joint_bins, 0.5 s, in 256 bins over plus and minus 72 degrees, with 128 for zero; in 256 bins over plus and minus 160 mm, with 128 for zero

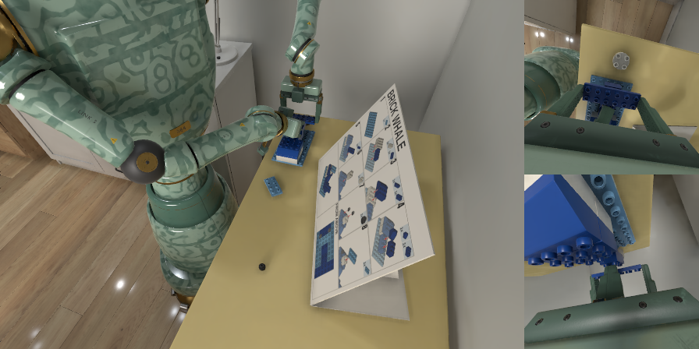R joints 43 -15 -86 68 -129 39 -43, 263 316 63, -14 82 -56, -98 -18 -2, 0. L joints 7 84 -42 136 75 -79 13, 250 347 68, 1 0 -100, 91 42 1, 95. Torso joints 339. Base. Camera 741 -243 646, -52 43 -74, 70 71 -7

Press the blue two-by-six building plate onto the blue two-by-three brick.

128 128 128 128 128 128 128 1 129 125 128 127 129 124 128 197 128 128 128 128
